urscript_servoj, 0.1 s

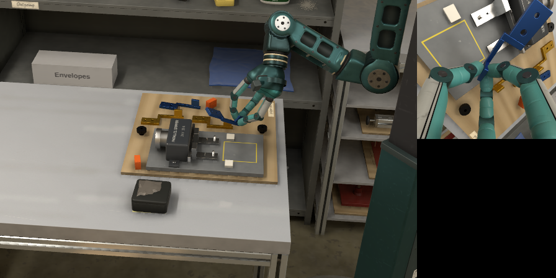R joints -39 -8 123 42 -113 51, 254 264 1004, 25 46 -85, 97 -14 21, 3, tips 0 -13 153, 7 4 150, -7 4 150. Torso joints 845. Base. Camera -846 1230 1925, 65 -51 -56, -60 -80 3
servoj([-0.6746, -0.1458, 2.1526, 0.7293, -1.9674, 0.8909])
rq_move(250)
set_thumb([0.000, -0.013, 0.153])
set_index([0.007, 0.004, 0.150])
set_middle([-0.007, 0.004, 0.150])
set_torso([0.845])
set_base([0.000, 0.000, 0.0000])

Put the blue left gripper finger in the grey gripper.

servoj([-0.7531, -0.0489, 2.0656, 0.8509, -1.9723, 1.2936])
rq_move(255)
set_thumb([0.000, 0.001, 0.145])
set_index([-0.002, -0.002, 0.144])
set_middle([0.003, -0.002, 0.143])
set_base([0.000, 0.000, 0.0004])
